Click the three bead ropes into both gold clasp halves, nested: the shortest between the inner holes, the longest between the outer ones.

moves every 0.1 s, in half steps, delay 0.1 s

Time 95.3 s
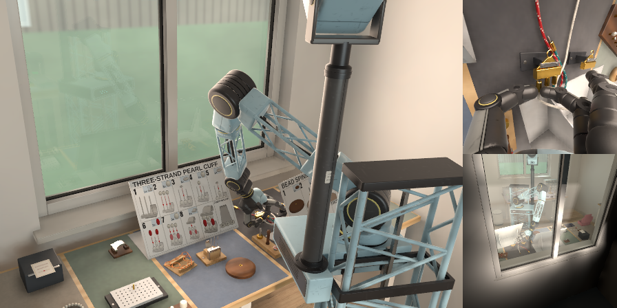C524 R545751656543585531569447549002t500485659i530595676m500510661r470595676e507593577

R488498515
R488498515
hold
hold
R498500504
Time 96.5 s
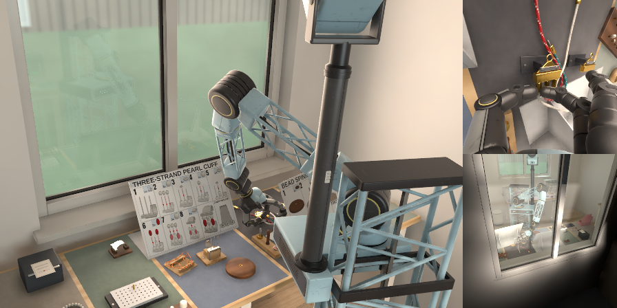C524 R544752657543585531569447549002t500485659i530595676m500510661r470595676e507593577

Rt500499500i500501500m500500501
Ri500501500m500501500
Rt500499500
Rt500498500m500501500
Rt500496500m500503500
Rt500494500i500509495m500508499r500510495
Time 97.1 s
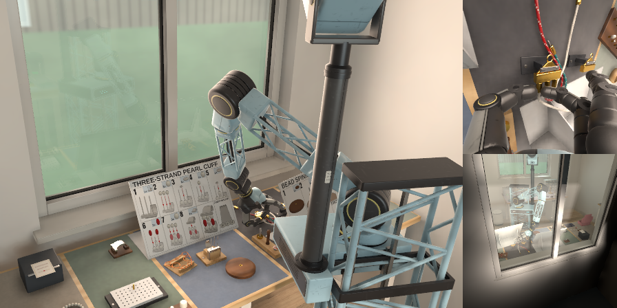C524 R544751657543585531569447549006t500482659i530596676m500512661r470595676e507593577

Rt500497500i500517490m500508499r500516491
Rt500499499i500522486m500504499r500517490
Ri500518488r500515490
Rt500501500i500512491m500499500r500512492
Rt500501500i500506495r500509493
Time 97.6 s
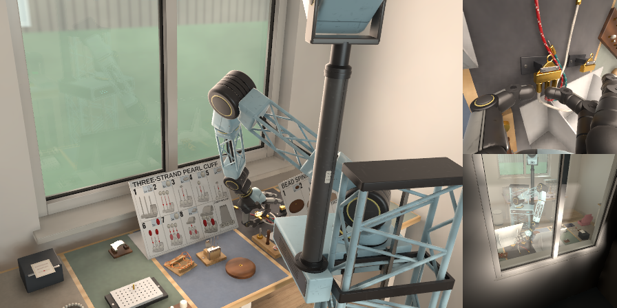C524 R544752658543585531569447549015t500480658i530621660m500518660r470618662e507593577

Ri500503497r500506495
Ri500502498
R500496500t500498500m500502500r500503497
R494484494t500497500i500501499m500503500r500505496
R488470489498500501500
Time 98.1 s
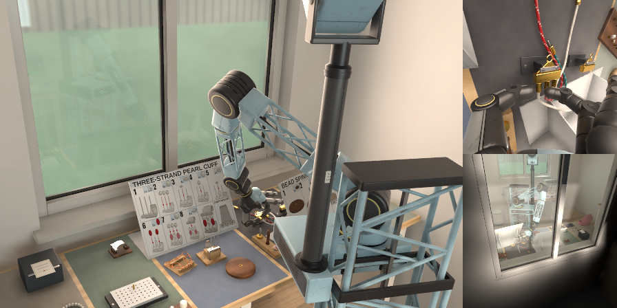C524 R544750657543585531569447549017t500479658i530624657m500519660r470620661e507592576

R488452496494500506500
R495446510490500514500
R505458527486500519500
R514476536484500520500e589448576
R514486545484500520500e584464577
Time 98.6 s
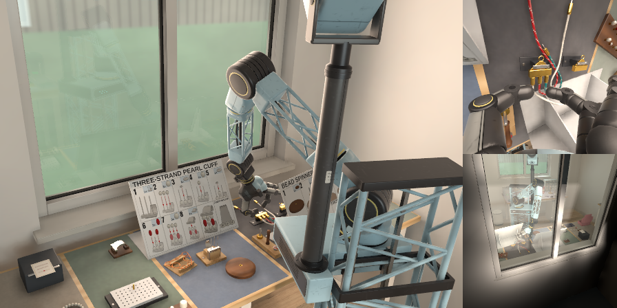C524 R543740661533592523574460553020t500477658i530624657m500521660r470623659e524577585

R514488545487500520500e588470575
R516488544487500520500e592474574
R511494559485502521500e583490575
R504508592487502520500e560522583
R496522616487502520500e539550589
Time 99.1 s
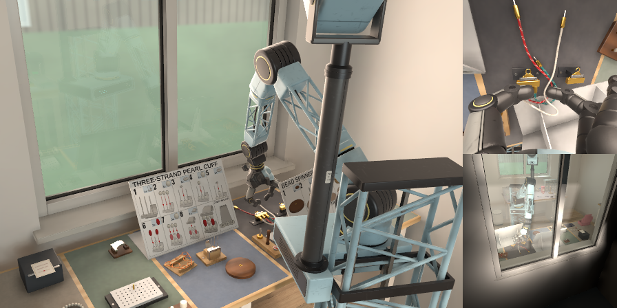C524 R545739676517598512580479557020t500477658i530624657m500521660r470623658e543574604

R491530624486502519500e543564598
R489532618487502517500e552566597
R491528602492500517500
R494522580494500513500
R495516560496502509500
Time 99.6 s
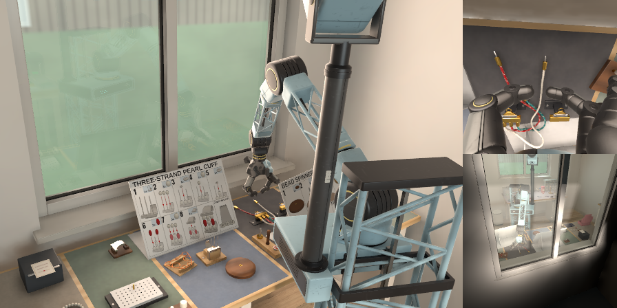C524 R543746704504600502582496557020t500477658i530624657m500521660r470623658e553590626

R496512538498502508500
R497506518500500504500
hold
hold
hold
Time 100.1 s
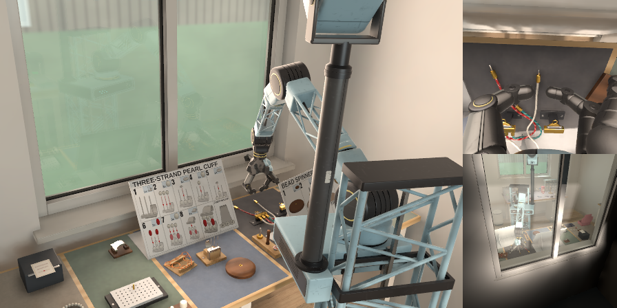C524 R542747709501600501582499557020t500477658i530624657m500521660r470623658e556594630

hold
R500524496500502500500
R500548493
R500564493500502500500
R501560494
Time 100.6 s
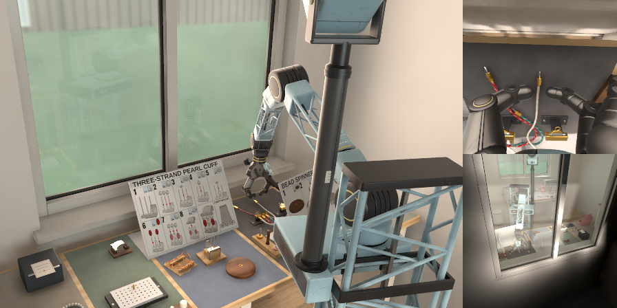C524 R542756708501600500583499556020t500477658i530624657m500521660r470623658e555599632

R501542497
R501524497
R500508500
R502504499
hold
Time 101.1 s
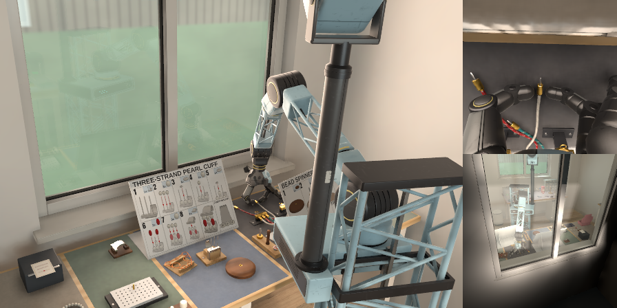C524 R542762708501600501583499556020t500477657i530624657m500520660r470623658e554603634

Rt500499500
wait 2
R503500498
R505500497t500500501
R505502497m500501501
R502504499t500502501m500499501
Rt500505500m500495500
hold
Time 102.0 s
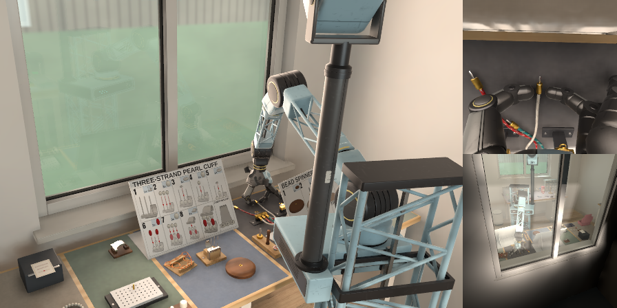C524 R543762707501600501583499556019t500478658i530624657m500520660r470623658e555602634

Rt500504500m500495500
R502504499t500503500m500496500
Rm500496501
Rt500503501m500496501
Rt500503501m500496501
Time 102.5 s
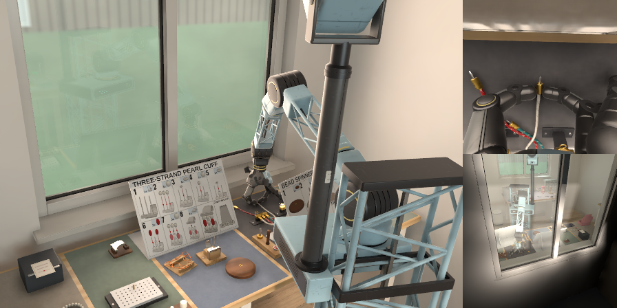C524 R543762707501600501583499556007t500483657i530624657m500513660r470623658e555602634

Rt500501499i500500501m500497498r500501499
Rt500506496i500495504m500488493r500498502
Rt500510493i500493506m500482488r500494505
Rt500507496i500492506m500487492r500493506
Rt500506497i500492506m500490495
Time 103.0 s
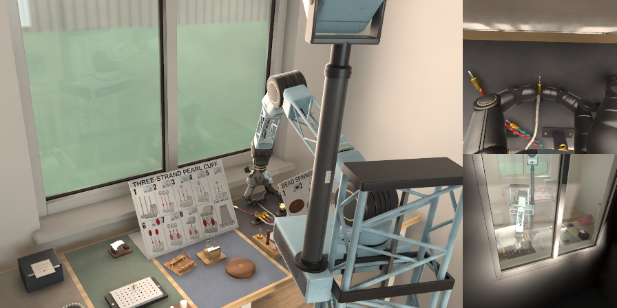C524 R543762707501600501583499556003t500484656i530620660m500510659r470621661e555602634

Rt500504499i500492506m500494498
Rt500502500i500494505m500497500r500497502
R498494497m500497499r500499501
R498480497i500497503
R501460497t500503499i500498501m500495498
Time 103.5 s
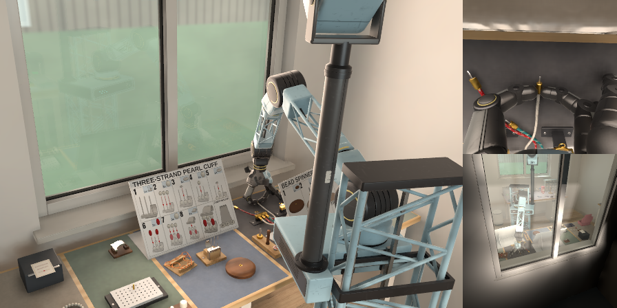C524 R543761707502600501583498556004t500484657i530616665m500511660r470618663e554601633

R508440495502500499500t500503499i500501499m500495498r500501499
R522414486505500492500t500504498i500502498m500494497
R533392477508498486500i500499500m500493496r500500499
R541380472509496485500t500505497i500498501m500492496r500501499
R546382468509496485500
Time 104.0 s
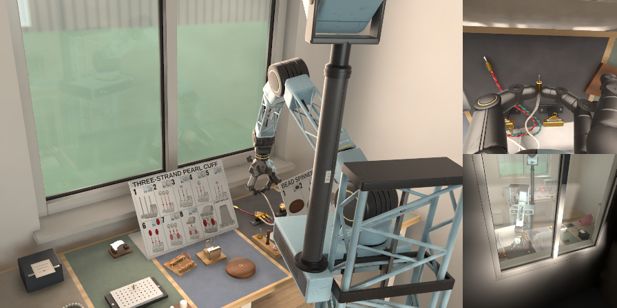C524 R548740703507600506582491556003t500484658i530614665m500511660r470615665e553582620

R554388466510498482500t500506497i500498502m500491495r500503498
R563394460512498481500
R573406454510498479500t500508496i500497502m500489494r500502499
R586420448510500479500i500497502m500488493
R593440446514500477500
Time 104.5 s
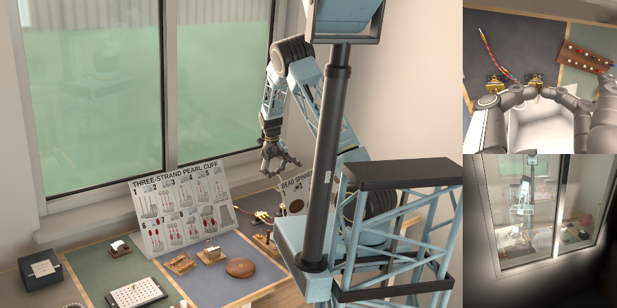C524 R565712693521596516578473556003t500484658i530611667m500511660r470617664e552562597

R594466443514500474500t500509495i500497502m500487492r500499501
R571528455514502477500
R545590474512502481500t500510494i500497502m500485491r500499501
R524624485506500484500i500497502
R513626483505500490500i500497502m500484490r500498501
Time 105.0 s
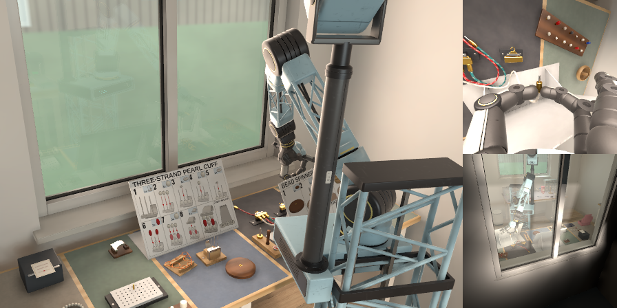C524 R583718683537589527572454552003t500484658i530608670m500511660r470615665e537570593

R505622478505500492500
R499620477t500511493i500497501m500482489
R498598485t500512493i500497501r500502498
R501566494501500502500i500497501m500481488r500503498
R503540501t500513492i500498501m500480487
